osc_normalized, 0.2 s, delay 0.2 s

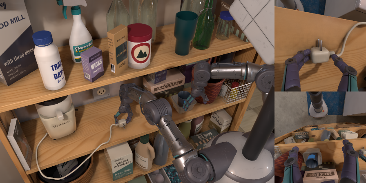R 275 18 184, 0 0 -100, 0 100 0, 83, tips 0 -50 96, 8 49 97, -8 49 97. L 440 286 27, -11 25 -96, 1 97 25, 42, tips 0 28 97, 8 -24 97, -8 -26 97. Camera -321 538 927, 69 -30 -67, -39 -92 0

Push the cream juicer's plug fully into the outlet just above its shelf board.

[0.000, 0.000, 0.000, 0.000, 0.000, 0.000, -1.00, 0.000, 0.000, 0.000, 0.000, 0.000, 0.000, 0.000, 0.000, 0.000, 0.000, 0.000, 0.000, 0.000, 0.000, 0.000, 0.51, 0.000, -0.017, 0.000, 0.000, 0.015, 0.000, 0.000, 0.024, 0.000]
